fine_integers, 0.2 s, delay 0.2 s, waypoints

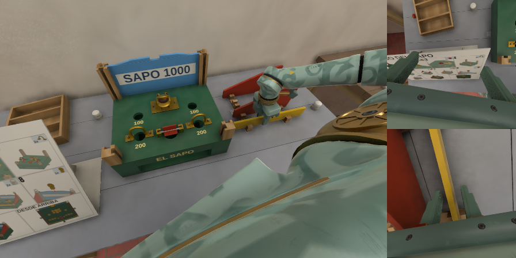R 292 -529 44, -7 -19 -98, -94 34 0, 33. L 484 220 432, 44 -2 -90, -54 -80 -25, 110. Base. Head -34 54. Camera 104 -41 569, 48 -33 -81, -57 -82 0
29166,-52906,4359,17020,-24255,1745,3317,48393,22048,43190,-27964,9259,-6494,11000,0,0,0,-6019,9493

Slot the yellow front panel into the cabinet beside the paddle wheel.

29192,-52910,4016,17030,-24255,1764,17,48400,22054,43183,-27985,9333,-6602,11000,-11,2,0,-5879,9493
